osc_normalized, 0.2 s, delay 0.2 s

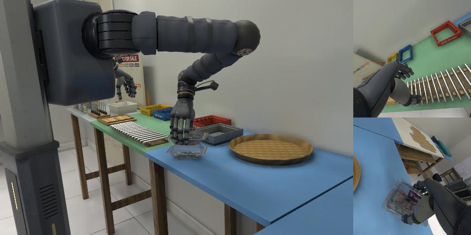R 327 -218 74, 0 0 -100, -90 -44 0, 76, tips 15 3 124, 21 95 126, 4 93 126, -12 95 121, -28 92 108. L 420 220 185, 0 0 -100, -100 0 0, 60, tips 15 -10 124, 21 -84 125, 4 -84 125, -12 -85 122, -27 -87 109. Camera -387 -807 352, 73 65 -22, 66 -75 -5

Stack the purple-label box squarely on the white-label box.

[0.000, 0.000, 0.000, 0.000, 0.000, 0.000, -0.27, 0.000, 0.000, 0.000, 0.000, 0.000, 0.000, 0.000, 0.000, 0.000, -0.008, -0.002, 0.005, 0.000, 0.000, 0.000, 0.000, 0.000, 0.000, 0.000, 0.000, 0.000, -0.24, 0.000, 0.000, 0.000, 0.000, 0.000, 0.000, 0.000, 0.000, 0.000, 0.000, 0.000, 0.000, 0.000, 0.000, 0.000]
